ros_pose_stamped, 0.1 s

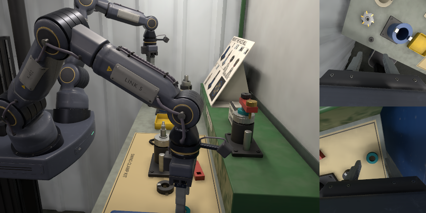R 553 -397 45, 0 0 -100, -15 -99 0, 60. L 382 417 207, 0 0 -100, 38 -92 0, 53. Base. Camera 541 -916 442, -8 95 -31, 100 8 0
right_pose: {position: {x: 0.5527, y: -0.3966, z: 0.0454}, orientation: {x: -0.997, y: 0.077, z: 0.000, w: 0.002}}
right_gripper: {position: 0.0604}
left_pose: {position: {x: 0.3823, y: 0.4166, z: 0.2071}, orientation: {x: 0.981, y: 0.194, z: 0.000, w: 0.001}}
left_gripper: {position: 0.0529}
base: {forward: 0.0000, left: 0.0000, turn_left: 0.000}

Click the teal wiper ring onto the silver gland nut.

right_pose: {position: {x: 0.5525, y: -0.3959, z: 0.0291}, orientation: {x: -0.997, y: 0.077, z: 0.000, w: 0.002}}
left_pose: {position: {x: 0.3823, y: 0.4165, z: 0.2072}, orientation: {x: 0.981, y: 0.194, z: 0.000, w: 0.001}}
